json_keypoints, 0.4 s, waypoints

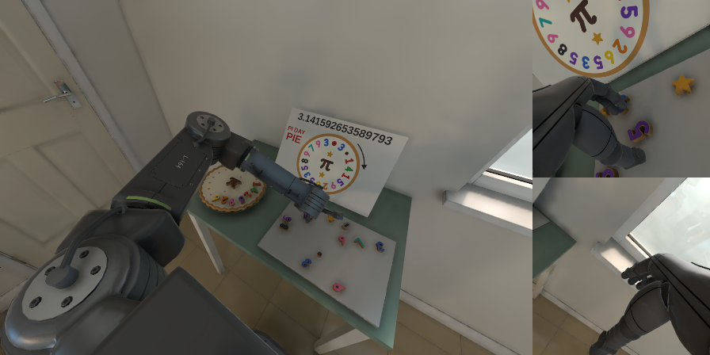R 522 -319 328, 0 0 -100, 100 0 0, 81, tips 13 -10 103, 18 89 104, 3 90 105, -11 90 102, -24 88 86. L 521 142 47, 0 0 -100, -93 -35 0, 54, tips 13 -6 105, 20 -72 105, 5 -73 105, -9 -34 55, -18 -33 50. Base. Camera 122 46 585, 59 41 -69, 57 -82 0
{"right": {"points": [521.8, -318.6, 447.7, 471.3, -318.6, 327.8, 571.9, -318.7, 327.6], "thumb": [12.5, -10.4, 103.3], "index": [17.7, 89.0, 104.3], "middle": [3.3, 89.6, 105.3], "ring": [-10.5, 89.9, 102.2], "little": [-23.7, 87.8, 85.8]}, "left": {"points": [521.2, 142.0, 166.5, 486.5, 129.3, 46.5, 555.4, 155.5, 46.5], "thumb": [12.7, -6.1, 104.6], "index": [19.9, -72.1, 105.2], "middle": [5.3, -72.8, 105.5], "ring": [-8.5, -33.8, 55.2], "little": [-17.8, -33.3, 50.0]}, "base": [0.0, 0.0, 0.000]}

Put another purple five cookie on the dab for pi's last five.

{"right": {"points": [522.1, -318.8, 447.5, 471.5, -318.9, 327.6, 572.1, -319.0, 327.4]}, "left": {"points": [521.3, 143.0, 160.9, 497.6, 134.6, 40.9, 544.6, 152.4, 40.9], "thumb": [12.7, -18.7, 104.6], "index": [19.9, -61.4, 105.2], "middle": [5.3, -61.1, 105.5], "ring": [-8.6, -33.8, 55.1], "little": [-17.5, -33.3, 50.2]}, "base": [-0.1, 0.1, 0.000]}
